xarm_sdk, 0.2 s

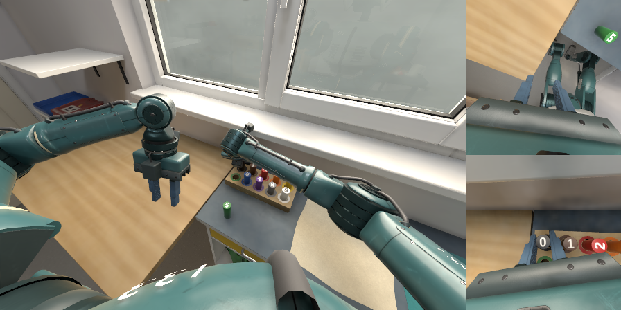R 573 107 858, 58 -1 -82, 0 -100 0, 25. L 292 240 952, -32 1 -95, 0 -100 0, 41. Base. Head 15 42. Camera 110 22 1302, 72 19 -67, 26 -97 0
right.set_servo_cartesian([572.7, 107.2, 857.9, 179.7, -35.1, -0.1])
right.set_gripper_position(189)
left.set_servo_cartesian([292.2, 240.5, 952.5, -179.7, 18.8, -0.1])
left.set_gripper_position(314)
base.move(0.0, 0.0, 0.0)
head.move(15.0, 41.9)

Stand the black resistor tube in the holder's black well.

right.set_servo_cartesian([572.7, 107.1, 851.9, 179.8, -35.1, -0.1])
right.set_gripper_position(152)
left.set_servo_cartesian([292.2, 240.8, 952.4, -179.7, 18.8, -0.1])
base.move(-0.1, 0.0, 0.0)
